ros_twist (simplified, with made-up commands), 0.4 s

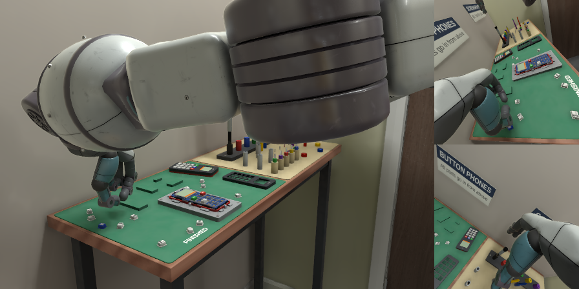R 711 -82 1058, 0 0 -100, 100 0 0, 119, tips 21 -14 152, 30 130 154, 6 130 155. L 773 394 842, 0 -1 -100, -26 97 -1, 0, tips 24 -43 134, 27 -73 136, 9 -54 93. Camera 254 901 1146, 47 -84 -25, -87 -49 -1

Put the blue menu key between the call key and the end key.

right_twist: {linear: {x: 0.000, y: 0.000, z: 0.000}, angular: {x: 0.00, y: 0.00, z: 0.00}}
right_gripper: {position: 0.119}
right_thumb: {thumb_x: 0.000, thumb_y: 0.000, thumb_z: 0.000}
right_index: {index_x: 0.000, index_y: 0.000, index_z: 0.000}
right_middle: {middle_x: 0.000, middle_y: 0.000, middle_z: 0.000}
left_twist: {linear: {x: 0.049, y: 0.077, z: -0.030}, angular: {x: 0.00, y: 0.02, z: 0.11}}
left_gripper: {position: 0.000}
left_thumb: {thumb_x: 0.000, thumb_y: 0.000, thumb_z: 0.000}
left_index: {index_x: 0.000, index_y: 0.000, index_z: 0.000}
left_middle: {middle_x: 0.000, middle_y: 0.000, middle_z: 0.000}
